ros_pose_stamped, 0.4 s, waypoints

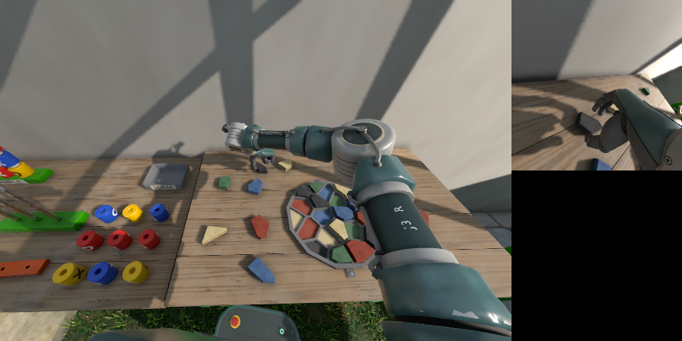R 627 67 39, 0 -1 -100, 75 -66 1, 45, tips 15 17 124, 24 77 125, 6 77 125, -10 40 66, -21 39 59. Base. Camera 132 11 550, 66 10 -74, 15 -99 0
pose: {position: {x: 0.6270, y: 0.0672, z: 0.0394}, orientation: {x: 0.910, y: 0.414, z: -0.001, w: 0.004}}
gripper: {position: 0.0448}
thumb: {thumb_x: 0.0149, thumb_y: 0.0170, thumb_z: 0.1245}
index: {index_x: 0.0240, index_y: 0.0769, index_z: 0.1253}
middle: {middle_x: 0.0063, middle_y: 0.0768, middle_z: 0.1253}
ring: {ring_x: -0.0103, ring_y: 0.0397, ring_z: 0.0657}
little: {little_x: -0.0215, little_y: 0.0393, little_z: 0.0594}
base: {forward: 0.0000, left: 0.0000, turn_left: 0.000}

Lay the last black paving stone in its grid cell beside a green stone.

pose: {position: {x: 0.6277, y: 0.0668, z: 0.0245}, orientation: {x: 0.910, y: 0.414, z: -0.001, w: 0.004}}
gripper: {position: 0.0321}
thumb: {thumb_x: 0.0155, thumb_y: 0.0274, thumb_z: 0.1232}
index: {index_x: 0.0230, index_y: 0.0706, index_z: 0.1248}
middle: {middle_x: 0.0063, middle_y: 0.0708, middle_z: 0.1244}
ring: {ring_x: -0.0099, ring_y: 0.0398, ring_z: 0.0656}
little: {little_x: -0.0213, little_y: 0.0394, little_z: 0.0584}
base: {forward: 0.0000, left: -0.0001, turn_left: 0.000}
